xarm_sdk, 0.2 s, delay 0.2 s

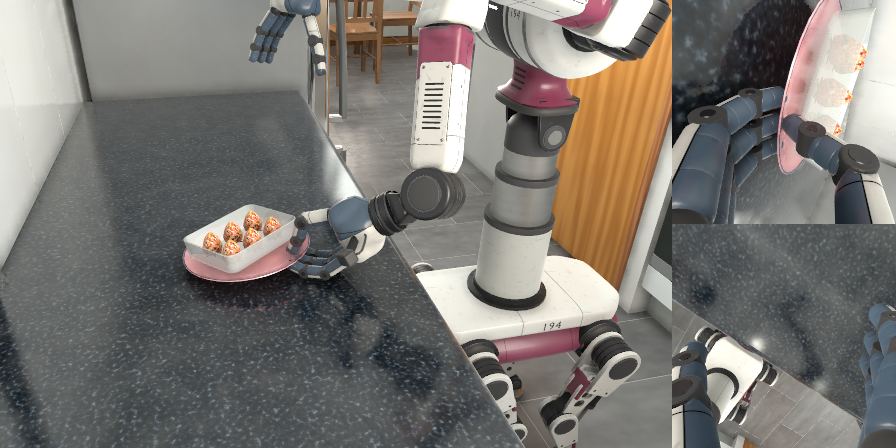R 569 -26 1154, 18 14 -97, 64 -77 1, 126, tips 0 -76 145, 23 74 147, 0 74 147, -23 74 147. L 622 344 951, 73 -42 -54, 47 -28 84, 0, tips 0 8 143, 23 -7 145, 0 -7 145, -23 -7 145. Camera 742 1092 1417, -20 -85 -48, -97 23 1
right.set_servo_cartesian([569.2, -26.3, 1153.6, 179.6, -13.3, 40.0])
right.set_gripper_position(850)
right.move_thumb(0.0, -75.8, 145.3)
right.move_index(23.0, 74.0, 146.6)
right.move_middle(0.0, 74.1, 146.8)
right.move_ring(-23.0, 74.1, 146.5)
left.set_servo_cartesian([621.5, 344.2, 951.3, 123.0, -0.2, 59.8])
left.set_gripper_position(0)
left.move_thumb(0.0, 8.0, 143.1)
left.move_index(23.0, -7.0, 145.3)
left.move_middle(0.0, -6.8, 145.3)
left.move_ring(-23.0, -6.5, 145.2)

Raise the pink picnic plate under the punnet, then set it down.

right.set_servo_cartesian([569.3, -26.5, 1153.6, 179.6, -13.3, 40.0])
right.move_thumb(0.0, -75.6, 145.4)
right.move_index(23.0, 73.2, 146.8)
right.move_middle(0.0, 73.1, 147.1)
right.move_ring(-23.0, 73.2, 146.7)
left.set_servo_cartesian([622.4, 343.7, 945.7, 135.7, -0.2, 60.0])
left.move_thumb(0.0, -16.9, 126.6)
left.move_index(23.0, 3.3, 140.7)
left.move_middle(0.0, 3.3, 140.7)
left.move_ring(-23.0, 2.7, 141.5)
